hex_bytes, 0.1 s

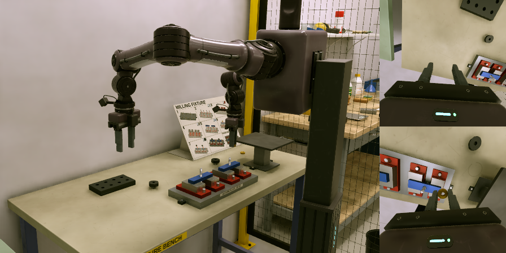R 198 491 1632, 0 100 1, 38 -1 92, 25. L -212 392 1249, 0 100 0, 53 0 84, 48. Base. Camera 1500, 0 25 97, 100 -1 0

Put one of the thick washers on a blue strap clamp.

7E972B836800800800FFF800800800800800800909800800800
